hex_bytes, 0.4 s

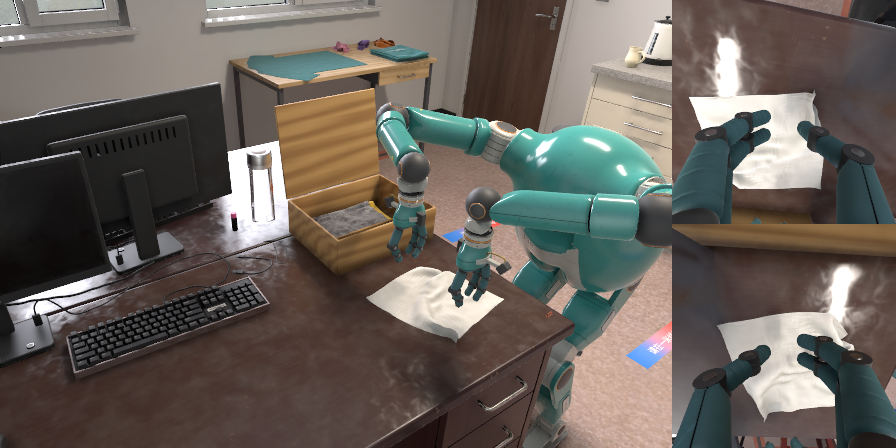R 181 715 1068, 0 100 0, 78 0 63, 29, tips 0 -23 145, 12 22 147, -12 22 147. L 298 720 904, -1 100 0, -77 -1 -64, 29, tips 0 24 146, 12 -22 147, -12 -22 147. Base. Camera 810, 0 51 86, 100 -1 0

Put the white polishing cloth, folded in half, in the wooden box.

80286A8AA806807774C3280080080080081580180080080079462281580B80978DC30800800800800800800800800800800800800
